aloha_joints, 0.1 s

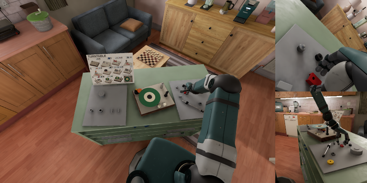R joints -11 68 84 -10 -12, 688 126 39, 4 -12 -99, 94 35 0, 33, tips 15 23 124, 24 70 126, 6 71 125. Torso joints 806. Base. Head 32 58. Camera -2 210 903, 45 28 -85, 53 -85 0
[-0.186, 1.184, 1.470, -0.167, -0.215, 0.35, 0.015, 0.023, 0.124, 0.024, 0.070, 0.126, 0.006, 0.071, 0.125, 0.806, 0.000, 0.000, 0.000, 0.558, 1.012]

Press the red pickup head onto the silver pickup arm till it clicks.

[-0.185, 1.213, 1.452, -0.177, -0.221, 0.34, 0.015, 0.023, 0.124, 0.024, 0.071, 0.126, 0.006, 0.071, 0.125, 0.806, 0.000, 0.000, 0.000, 0.561, 1.012]
